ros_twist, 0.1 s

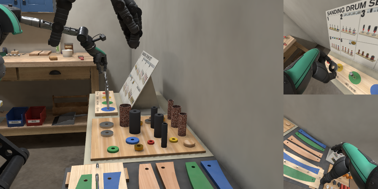R 417 -384 414, 0 0 -100, 100 0 0, 96, tips 15 -12 123, 21 106 124, 4 106 125, -13 107 122, -28 104 102. L 403 630 174, 12 -8 -99, -51 -86 1, 17, tips 15 -25 124, 15 -69 125, 6 -45 63, -10 -43 57, -22 -42 51. Base. Camera 439 -808 445, 12 95 -27, 99 -12 1

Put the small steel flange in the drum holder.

right_twist: {linear: {x: 0.000, y: 0.000, z: 0.000}, angular: {x: 0.00, y: 0.00, z: 0.00}}
right_gripper: {position: 0.096}
right_thumb: {thumb_x: 0.000, thumb_y: 0.000, thumb_z: 0.000}
right_index: {index_x: 0.000, index_y: 0.000, index_z: 0.000}
right_middle: {middle_x: 0.000, middle_y: 0.000, middle_z: 0.000}
right_ring: {ring_x: 0.000, ring_y: 0.000, ring_z: 0.000}
right_little: {little_x: 0.000, little_y: 0.000, little_z: 0.000}
left_twist: {linear: {x: 0.023, y: 0.236, z: 0.012}, angular: {x: 0.00, y: -0.01, z: 0.51}}
left_gripper: {position: 0.002}
left_thumb: {thumb_x: 0.000, thumb_y: 0.000, thumb_z: 0.000}
left_index: {index_x: 0.000, index_y: 0.000, index_z: 0.000}
left_middle: {middle_x: 0.000, middle_y: 0.000, middle_z: 0.000}
left_ring: {ring_x: 0.000, ring_y: 0.000, ring_z: 0.000}
left_little: {little_x: 0.000, little_y: 0.000, little_z: 0.000}
cmd_vel: {linear: {x: 0.000, y: 0.000}, angular: {z: 0.00}}
